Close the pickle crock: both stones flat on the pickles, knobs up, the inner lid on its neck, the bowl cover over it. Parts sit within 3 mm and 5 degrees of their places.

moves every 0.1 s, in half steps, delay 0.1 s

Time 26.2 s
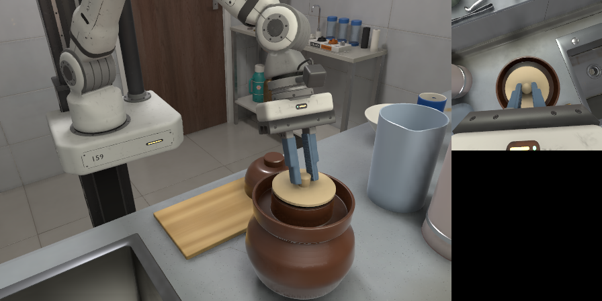C529 R527585369513591460405500469019e455489446

hold
hold
R500500500500500500513
hold
hold
hold
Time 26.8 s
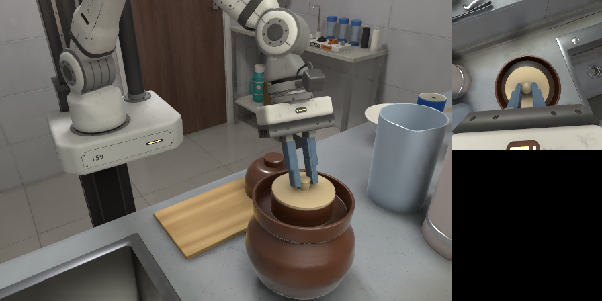C529 R527585369513591460405500469019e455489446

hold
hold
R499496502
R498482504
R499466511500500500504
R498464535
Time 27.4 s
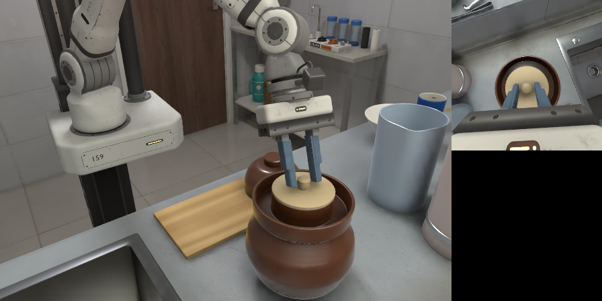C529 R527583369513591460405500469032e454488447

R495472565500496500512
R493488591500492500500
R492502606500490500509
R493514609500488500500
R494522610500486500508
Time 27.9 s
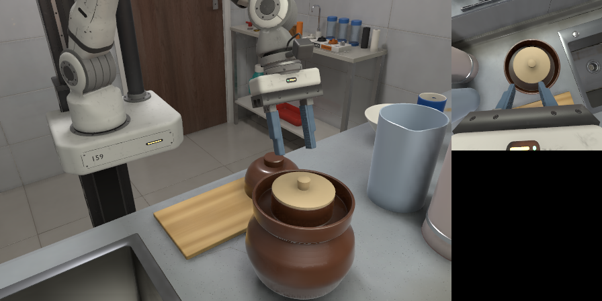C529 R525579390515591460407500464053e448480460

R493528609500486500500
R494532607500488500508
R494536605500488500500
R494542603500488500506
R493550596500488500500
